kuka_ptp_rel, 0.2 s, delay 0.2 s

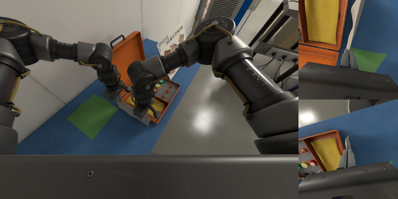R joints 93 -7 -109 108 -71 -3 147, 374 24 142, 0 0 -100, -84 55 0, 2. L joints 95 24 -113 109 -68 -2 -130, 473 177 142, -1 0 -100, -84 55 1, 2. Torso joints 812. Base. Head 0 57. Camera 119 1 694, 54 0 -84, 0 -100 0

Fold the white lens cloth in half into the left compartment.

R: PTP_REL {A1 -1.05, A2 1.21, A3 -1.15, A4 -1.82, A5 0.89, A6 -0.60, A7 -3.00}
R: GRIP(0.0)
L: PTP_REL {A1 -1.21, A2 -1.75, A3 -0.30, A4 -3.85, A5 0.70, A6 0.28, A7 -1.83}
L: GRIP(0.0)
